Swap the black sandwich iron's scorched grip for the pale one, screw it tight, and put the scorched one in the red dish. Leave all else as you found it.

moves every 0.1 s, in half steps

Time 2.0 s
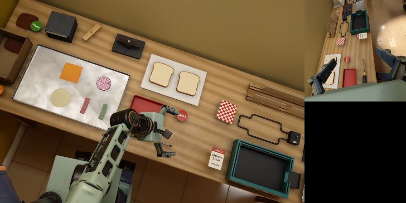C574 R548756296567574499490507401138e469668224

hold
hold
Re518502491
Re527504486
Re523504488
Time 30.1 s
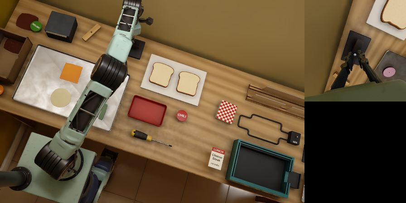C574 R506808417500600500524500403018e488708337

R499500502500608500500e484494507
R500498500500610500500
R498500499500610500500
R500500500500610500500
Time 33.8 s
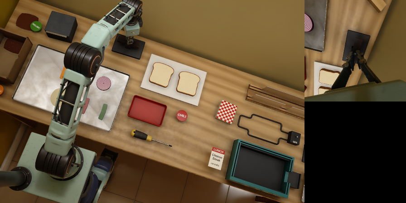C574 R506809418500600500467500594009e470705345

R500500497499392502500
R500500497499390502500
R500500497500390500500
R501500496500388500500
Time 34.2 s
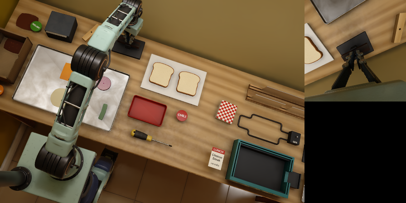C574 R506809418500600501409500540009e475705342

R501500496499388502500
R503500497497390500500
R503500497498392499500
R504500495500390500500
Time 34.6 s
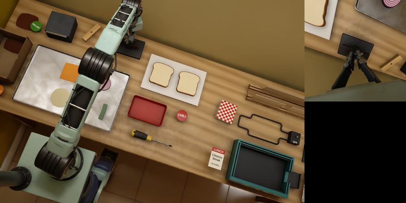C574 R506809418500600500409500458009e480705340

R504500495499390502500
R505500497498390499500
R505500497498392499500
R505500497500392500500
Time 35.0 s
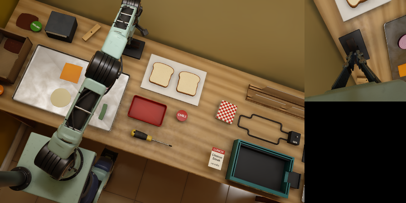C574 R505809418500600500470500405009e485707338

R507500498500392500500
R507500498500392500500
R506500499500410500500
R506500499500438500510
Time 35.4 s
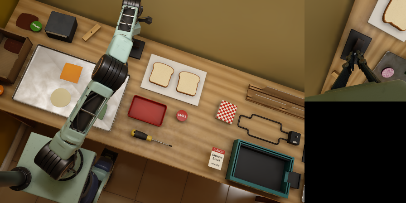C574 R505809417499600500545500411009e490708336

R506498499500490500509
R506498499501540498500
R499498502501578498500
R497500500500602500500
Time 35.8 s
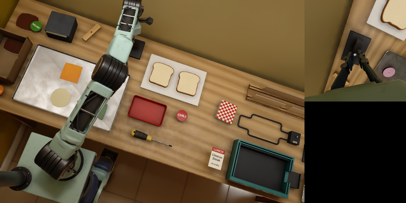C574 R506808417500600500525500403018e489707336

R500500500500610500500
R502500501500610500500
R500500500500610500500
R500500500500610500500
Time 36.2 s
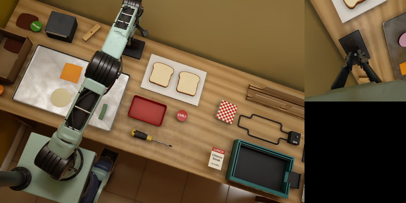C574 R506808417500600500446500416018e483706339

R500500500500612500500
R498500499500610500500
R500500500500610500500
R500500500500610500500
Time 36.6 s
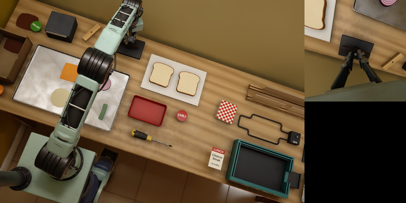C574 R506808417500600500401500484018e478705341

R500500500500610500500
R500500500500612500500
R500500500500610500500
R500500500500610500500
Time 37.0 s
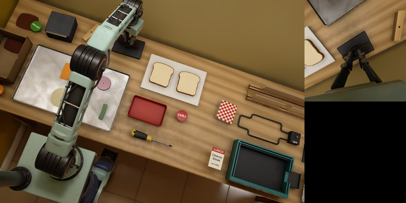C574 R506808417500600500422500562019e473705343

R500500500500610500500
R500500500500610500500
R500500500500608500500
R500502500498610499500
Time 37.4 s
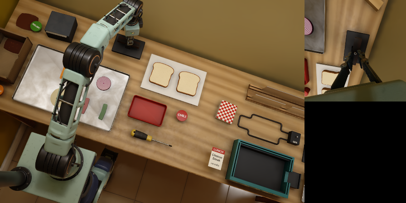C574 R506808417500600500494500600018e468706345

R500502500498610499500
R497502500500602500500
R498502499500564500500
R501500498500524500500
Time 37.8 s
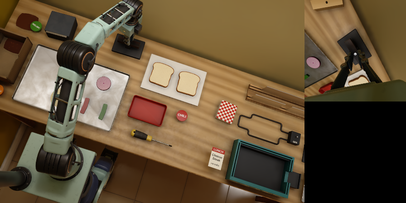C574 R506809417500600500558500581018e463707348

R502500501
R500500500500500500482
R500500500
hold
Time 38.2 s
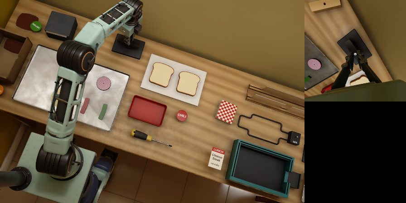C574 R506809417500600500560500580010e463707348

hold
hold
hold
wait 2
R500500500500456500500
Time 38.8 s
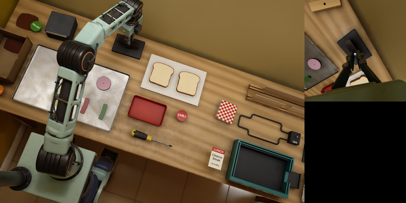C574 R506809417500600500560500580010e463707348

R500500500500410500500
R500500500500396500500
R501500498500396500500
R501500498500392500500
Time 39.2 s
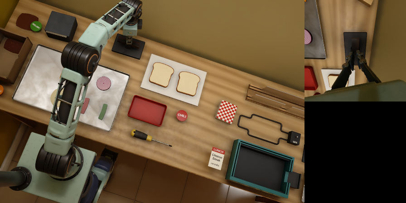C574 R506809417501600500492500600010e467706346

R501500498499392502500
R501500498499392502500
R501500498499396502500
R501500498500394500500
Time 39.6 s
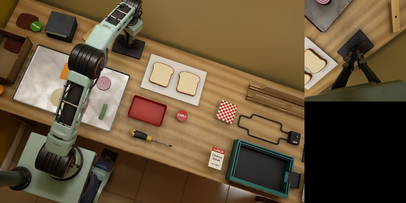C574 R506809418500600500422500563010e473705343

R503500497500396500500
R503500497499394502500
R503500497499394502500
R503500497500396500500
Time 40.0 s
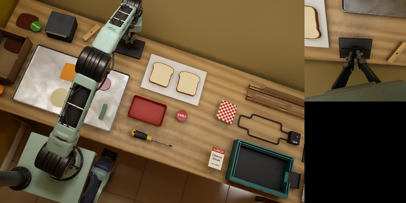C574 R506809418500600500401500488010e478705341

R503500497500396500500
R503500497498394499500
R504500498498394499500
R504500498500392500500
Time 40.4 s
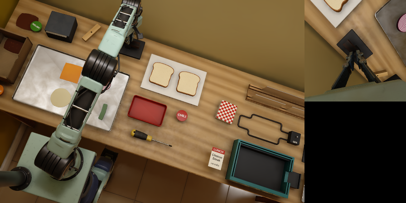C574 R506809418500600500439500421010e483706339

R505500497500394500500
R504500498500394500500
R504500498500394500500
R504500498500394500500
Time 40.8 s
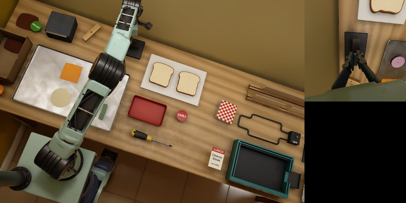C574 R506808417500600500515500401010e488707337

R506500499500400500500
R504500501498440499500
hold
hold
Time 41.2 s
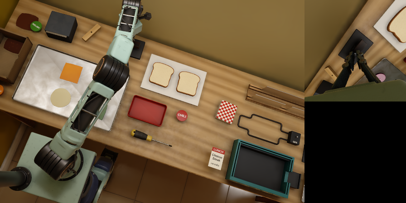C574 R506808417500600500559500419010e490709336

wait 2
R503498500
R503496500
R504494501
hold
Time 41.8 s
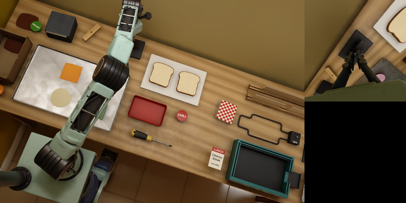C574 R506808417500600500559500419010e490708336

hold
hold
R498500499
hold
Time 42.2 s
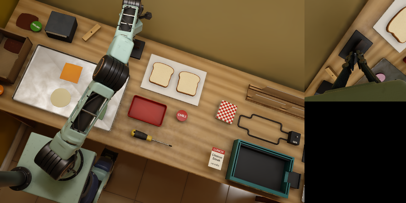C574 R506807417500600500558500419010e490708336

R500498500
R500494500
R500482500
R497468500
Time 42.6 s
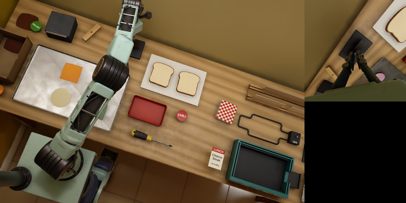C574 R506806417500600500558500419010e490708335

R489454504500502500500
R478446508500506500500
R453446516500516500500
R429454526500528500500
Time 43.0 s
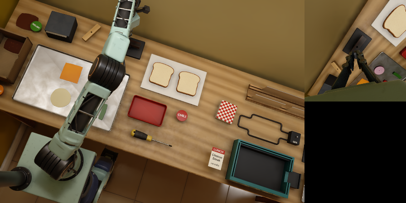C574 R501795419500600500553500416010e486703335

R405474536500538500500
R393498538500546500500
R393520538500546500500
R402534536500542500500
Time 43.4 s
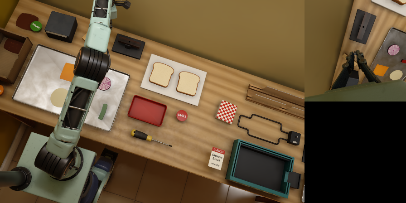C574 R479793427501600500524500403010e474703341

R412550534502538501500
R420562530502534501500
R438564521502524501500
R455562517502516501500
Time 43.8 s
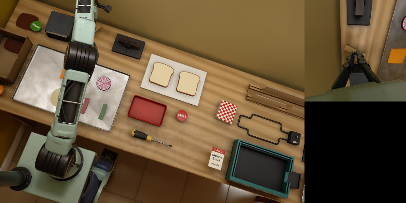C574 R461806433500600500500500400010e465710349

R478540508
R493518502500502500500
hold
hold
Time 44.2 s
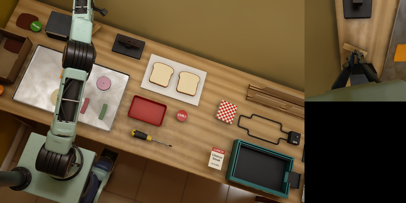C574 R458811434500600500496500400010e464713351

hold
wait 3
R500504500
R500506500
R501510498
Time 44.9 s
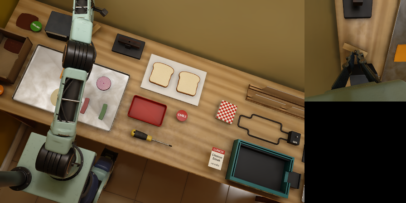C574 R458812434500600500496500400010e464713351

R501510498
R501510498
R500510500
R499512502
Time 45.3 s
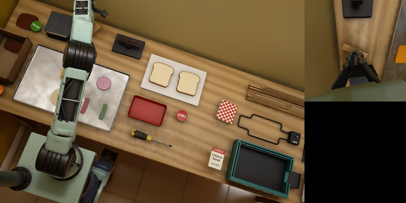C574 R459815433500600500496500400010e464714351

R497510500
R497510500
R500510500
R502510501e508508499
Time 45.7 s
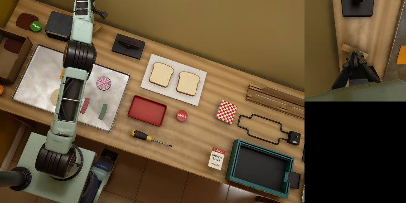C574 R458817434500600500496500400010e464715352

R500510500
R500510500
R500512500
R500512500
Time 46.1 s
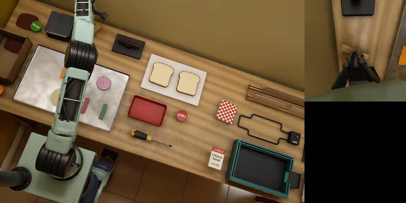C574 R458819434500600500496500400010e465716352

R500500500
hold
hold
hold
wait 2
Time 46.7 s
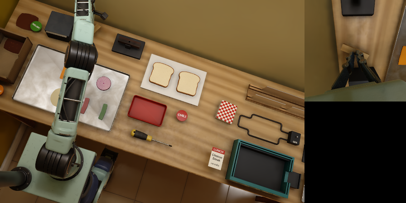C574 R458819434500600500496500400010e465716352

R500500500500500500512
hold
hold
hold
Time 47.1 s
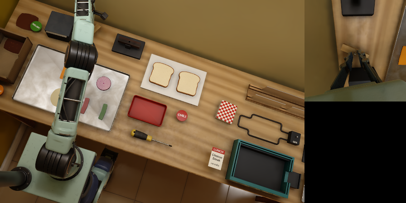C574 R458819434500600500496500400022e465716352

hold
hold
hold
hold
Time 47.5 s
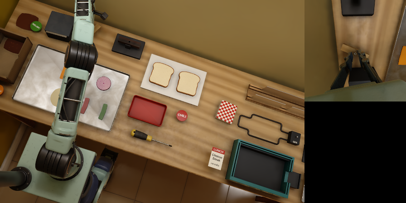C574 R458819434500600500496500400022e465716352

hold
hold
R500498500
R501492498
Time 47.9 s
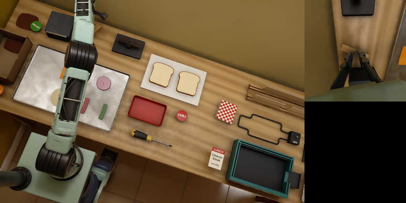C574 R458819434500600500496500400022e465716352

R504478498
R510462498499502494518
R524444494497504485500
R538434485492506475500
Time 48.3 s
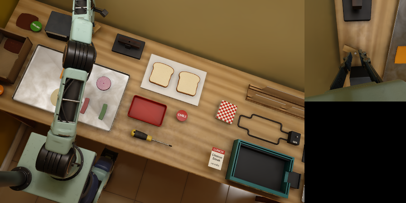C574 R461811433505600499495499400033e463712350

R556434479489510460500
R569444474488514449500
R570458472488516443500
R574472473489516439500
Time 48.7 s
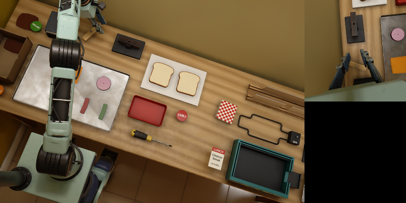C574 R475798428538592490484496401040e453709351

R571490474490514440500
R567502475491512445500
R556516479495508456500
R544526485497504466500
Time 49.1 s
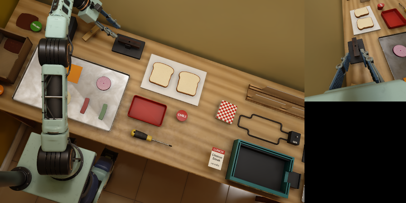C574 R489798423568570481474499403040e444716355

R527524489497504479500
R512516495499502492500
R504506498500500497500
hold
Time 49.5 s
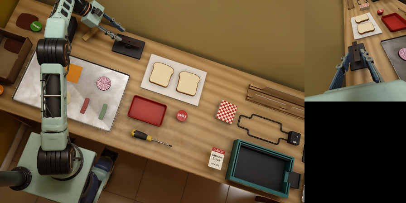C574 R493802421575563479473500404040e442721357

hold
hold
hold
R500502500500500500497
R503508500
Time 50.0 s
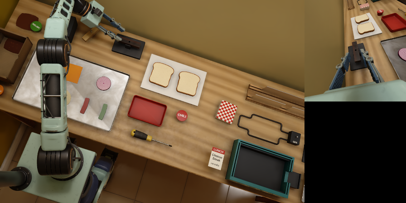C574 R493802421575563479473500404039e442721357

R507518498
R511530496500502500500
R514536496
R514536496
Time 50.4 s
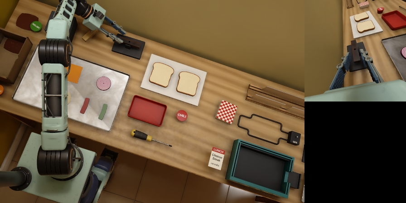C574 R495808421575563478472500404037e443724358

R511528496
R507522498
R503514500
hold
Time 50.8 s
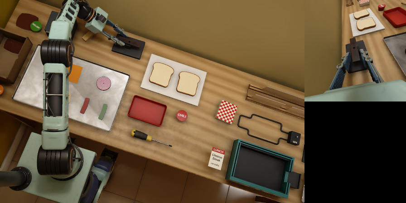C574 R497813420575563478472500404037e444726359

R500502500
R500500500500502500463
hold
hold
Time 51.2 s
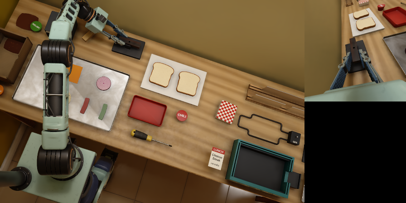C574 R497813420574563477471500404026e444727359

hold
hold
hold
R500498500
R500492500
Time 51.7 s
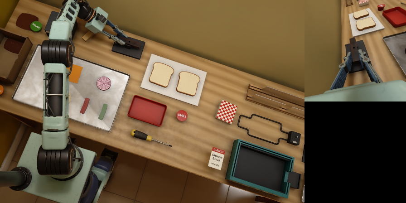C574 R497813420574563477471500404025e444727359

R500480500
R501464496
R504448485
R508440468
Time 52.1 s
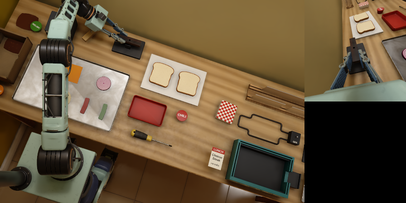C574 R497806419575563478471500404025e444721357

R517440439
R524450411
R530466392
R529482387499502502500
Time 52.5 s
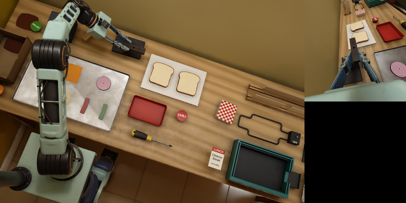C574 R502795401575563479472501404025e445700345

R531496388
R531504388e517446449
R531512388
R532520383
